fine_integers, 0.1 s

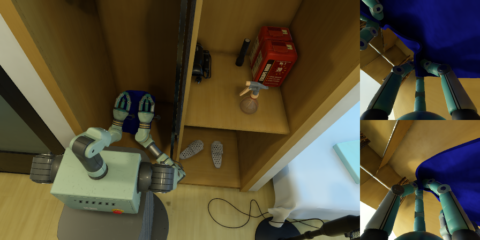R 579 -83 945, 82 -2 57, 23 92 -30, 0, tips 0 -6 147, 9 7 148, -6 1 147. L 580 44 944, 76 -20 62, 65 23 -72, 0, tips 0 9 148, 3 -6 147, -7 -3 148. Camera -264 -253 2003, 55 -2 -83, 6 -100 6
57909,-8341,94524,-1703,9522,-3693,0,0,-559,14714,884,661,14816,-626,138,14672,58031,4360,94395,-4323,8753,-13185,0,0,905,14772,338,-581,14717,-663,-328,14792

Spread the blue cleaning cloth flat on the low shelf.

57918,-8345,94523,-1701,9521,-3692,4519,0,2470,12446,-2932,-1678,11140,2894,-1635,11311,58032,4361,94398,-4322,8757,-13182,4614,0,-2321,12461,-2990,1773,11157,3051,1766,11166
